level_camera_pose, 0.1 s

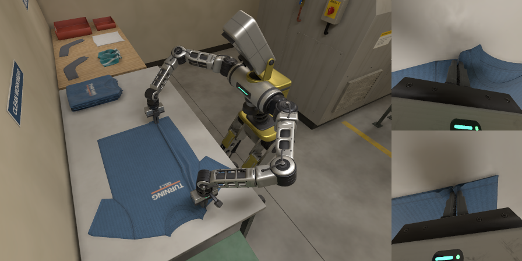R -258 959 1024, 0 100 -1, 89 1 46, 5. L 26 959 471, -1 100 0, -89 -1 -46, 4. Base. Camera 973, -1 71 70, 100 1 0
R435740506500600499589501546005 L506740368499600500411499454004 B500500500

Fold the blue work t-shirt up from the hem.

R435737506500600500589500546000 L506738367500600500411500454000
